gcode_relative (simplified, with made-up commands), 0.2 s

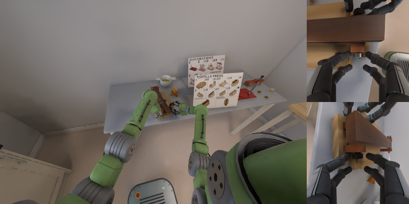R 600 -294 71, 69 39 -60, 63 8 77, 37, tips 18 -26 147, 18 27 147, -18 23 146, -18 -23 146. L 585 -163 68, 18 -29 -94, -98 -12 -15, 33, tips 19 25 146, 18 -24 147, -18 -21 146, -18 21 146. Base. Camera 111 -20 730, 66 -15 -74, -22 -98 0

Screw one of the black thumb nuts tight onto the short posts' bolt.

T1 G91 G1 X0.0 Y-0.4 Z0.5 A0.3 B-3.1 C-0.1 S34.6
T1 M100 (ring) 0.0 -1.4 0.3
T2 G91 G1 X0.3 Y0.4 Z0.2 A-0.5 B2.8 C-0.1 S31.4
T2 M100 (thumb) -0.3 -0.7 1.1
T2 M100 (ring) 0.0 1.0 0.5
